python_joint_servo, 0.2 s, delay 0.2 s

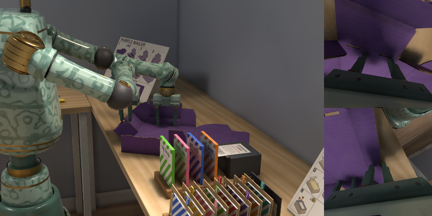R joints 68 7 -83 94 91 -99 45, 402 73 57, 7 20 -98, -94 35 1, 23. L joints 69 10 -69 49 98 -99 -45, 576 94 16, -4 -14 -99, 94 -34 0, 60. Torso joints 362. Base. Camera 161 -1582 647, 22 92 -31, 97 -23 1
right.servo_j([1.192, 0.130, -1.455, 1.648, 1.586, -1.733, 0.794])
right.gripper.move(0.023)
left.servo_j([1.213, 0.169, -1.201, 0.848, 1.716, -1.723, -0.786])
left.gripper.move(0.060)
torso.move(0.362)
base.move(0.000, 0.000, 0.000)

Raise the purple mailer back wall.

right.servo_j([1.218, 0.146, -1.413, 1.564, 1.620, -1.723, 0.681])
right.gripper.move(0.018)
left.servo_j([1.196, 0.162, -1.201, 0.824, 1.691, -1.681, -0.821])
torso.move(0.361)
